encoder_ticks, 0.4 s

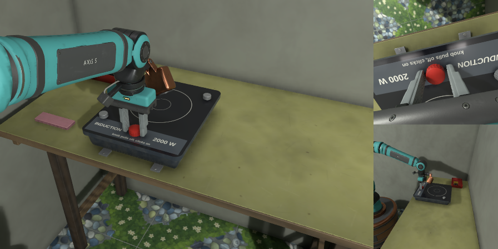R joints -25 2 106 0 72 2, 606 249 77, 0 0 -100, -39 92 0, 41. Base. Camera 175 -365 639, 57 56 -59, 71 -70 1
1768,2065,3258,2048,2868,2067,41,0,0,2048

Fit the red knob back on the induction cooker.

1768,2061,3241,2048,2889,2066,41,0,0,2048
